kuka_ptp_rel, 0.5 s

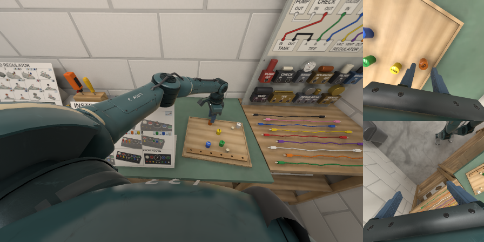R joints 18 120 -1 99 122 -102 8, 313 -475 445, 0 0 -100, 0 100 0, 110. L joints 79 9 -106 34 99 -71 -30, 621 153 62, 1 0 -100, 82 57 0, 37. Torso joints 502. Base. Head 31 47. Camera 97 41 580, 58 35 -73, 52 -86 0

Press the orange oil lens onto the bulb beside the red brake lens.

R: PTP_REL {A1 0.06, A2 -0.01, A3 -0.04, A4 0.03, A5 -0.01, A6 -0.01, A7 0.01}
L: PTP_REL {A1 -2.58, A2 -1.85, A3 0.51, A4 -4.06, A5 -0.51, A6 1.31, A7 -1.90}
